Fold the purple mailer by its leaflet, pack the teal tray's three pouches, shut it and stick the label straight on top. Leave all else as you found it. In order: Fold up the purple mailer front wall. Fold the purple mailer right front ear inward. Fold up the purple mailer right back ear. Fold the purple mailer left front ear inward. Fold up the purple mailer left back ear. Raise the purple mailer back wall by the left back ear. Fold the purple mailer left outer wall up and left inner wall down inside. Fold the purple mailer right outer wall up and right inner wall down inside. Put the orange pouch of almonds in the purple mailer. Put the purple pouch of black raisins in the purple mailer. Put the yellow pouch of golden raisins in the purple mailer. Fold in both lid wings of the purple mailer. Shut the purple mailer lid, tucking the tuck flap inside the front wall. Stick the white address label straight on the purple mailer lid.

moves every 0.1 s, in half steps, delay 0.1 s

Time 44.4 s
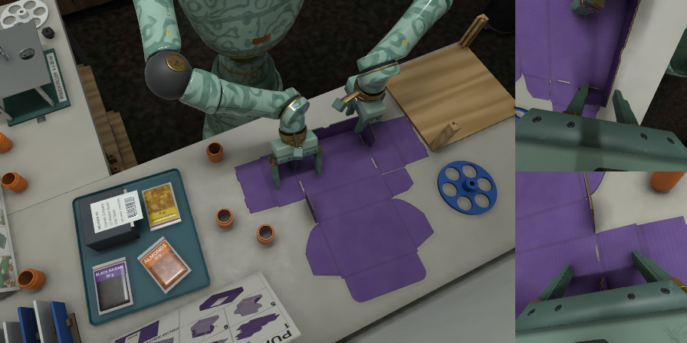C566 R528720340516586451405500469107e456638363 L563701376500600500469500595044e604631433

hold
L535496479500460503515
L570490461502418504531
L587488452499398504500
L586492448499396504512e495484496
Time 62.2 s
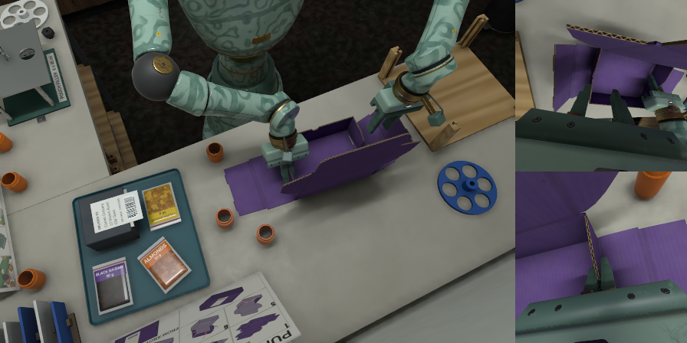C566 R521720337515585450405499469002e450637362 L574684362485599494407483467036e604619434

L547500515
L512502502503500497500
hold
L500500497500500500488
L539506509501500498500
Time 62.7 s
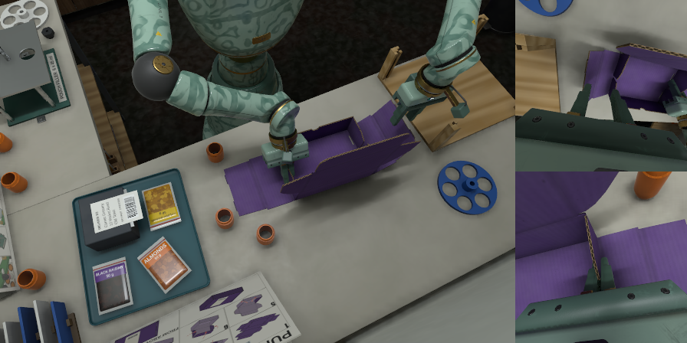C566 R521720337515585450405499469002e450637362 L587683366492600497406491467036e607618438

L598514528503500493500
L603558532503502493500
L556614517503502497524
L485618493498500506500
L425572472493500518519e482540478
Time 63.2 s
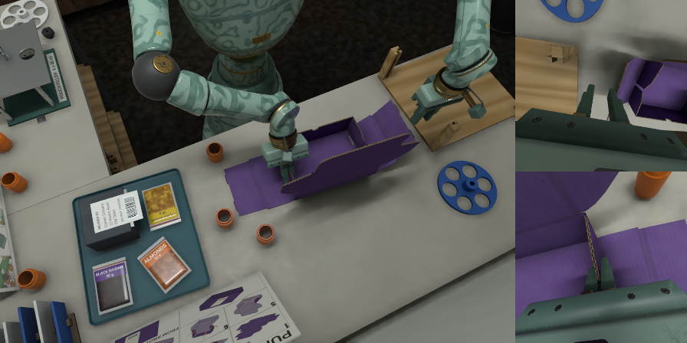C566 R521720337515585450405499469002e450637362 L603695371495600499406495467039e612625442

L406522467490500528500
L416504470490502531500
L436496477491500524500
L441490478495500516504
L441488478498500509500
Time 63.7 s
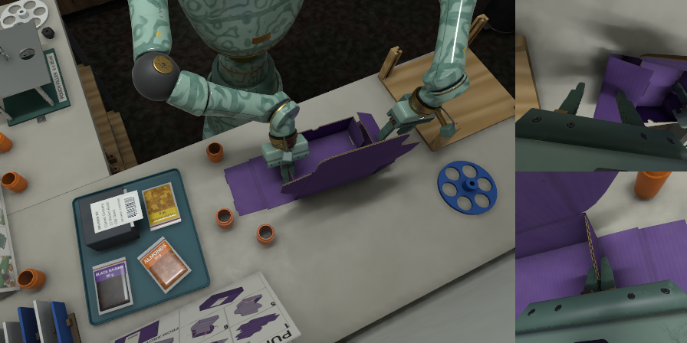C566 R521720337515585450405499469002e450637362 L585703365475596491409474468058e609632439

L447492480499500504506
L454498483500500500500
L463508485502500494504
L470518486502500491500
L478524490503500490490
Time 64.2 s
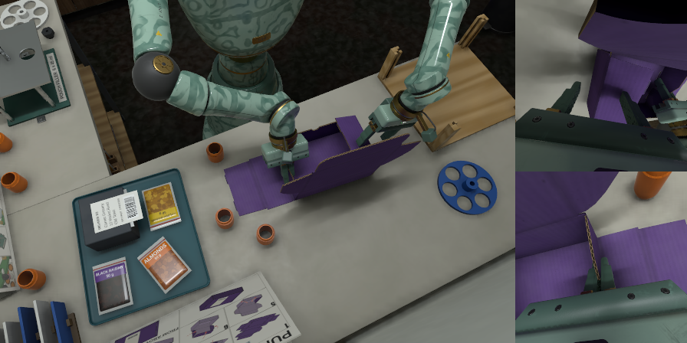C566 R521720337515585450405499469002e450637362 L572701361473596491410471468071e604632434

L483528492504500488500
L487528494504500485486
L494534495489500478500
L498540493466498469494e514486511
L500538497456498465500e517480514
